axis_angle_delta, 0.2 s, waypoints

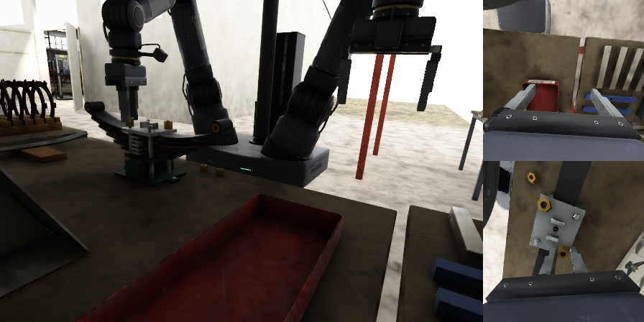R 449 -120 153, -1 0 -100, 91 42 0, 27. L 376 423 234, 0 0 -100, 0 100 0, 110. Base. Camera 914 484 258, -82 -49 -28, -53 85 5

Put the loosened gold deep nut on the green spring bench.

right position: 0.0 0.0 0.0; rotation: 0.00 -0.01 -1.00 30.4
left position: 0.0 0.0 0.0
